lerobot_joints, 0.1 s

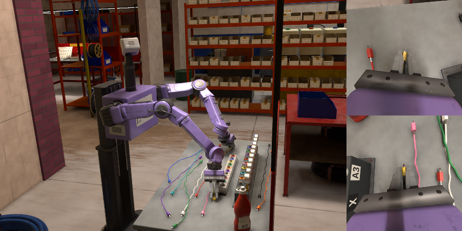R joints 104 -14 -4 61 -29 -59 -46, 639 -281 18, 18 -62 -77, -96 -28 -1, 13. L joints 99 37 47 91 36 96 109, 546 351 18, 16 63 -76, 97 -24 0, 13. Torso joints 678. Base. Camera 1113 -1666 859, -42 86 -29, 91 42 -5
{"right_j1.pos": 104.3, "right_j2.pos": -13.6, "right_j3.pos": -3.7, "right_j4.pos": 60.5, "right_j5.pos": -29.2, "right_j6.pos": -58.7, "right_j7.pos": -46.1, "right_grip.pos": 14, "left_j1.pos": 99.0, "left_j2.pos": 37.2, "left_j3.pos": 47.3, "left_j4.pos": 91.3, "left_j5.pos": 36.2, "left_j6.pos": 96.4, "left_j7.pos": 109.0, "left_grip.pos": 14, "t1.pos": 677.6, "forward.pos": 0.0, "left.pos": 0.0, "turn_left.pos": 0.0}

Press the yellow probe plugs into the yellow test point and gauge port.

{"right_j1.pos": 104.3, "right_j2.pos": -13.5, "right_j3.pos": -3.6, "right_j4.pos": 60.0, "right_j5.pos": -29.1, "right_j6.pos": -59.0, "right_j7.pos": -46.4, "right_grip.pos": 0, "left_j1.pos": 99.3, "left_j2.pos": 37.4, "left_j3.pos": 47.4, "left_j4.pos": 91.4, "left_j5.pos": 36.5, "left_j6.pos": 96.5, "left_j7.pos": 108.7, "left_grip.pos": 0, "t1.pos": 677.4, "forward.pos": 0.0, "left.pos": 0.0, "turn_left.pos": 0.0}
